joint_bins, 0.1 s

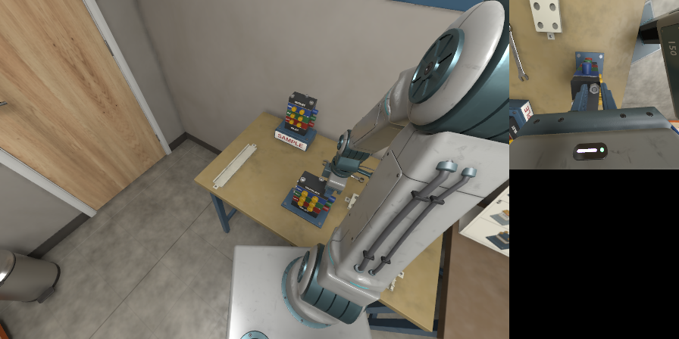R joints 24 10 7 140 -2 30 -80, 353 -92 218, 0 0 -100, -91 42 0, 24. Torso joints 607. Base. Camera -3 152 809, 59 2 -80, 3 -100 0

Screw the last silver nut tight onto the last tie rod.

134 129 134 128 125 127 91 55 128 128 128 128
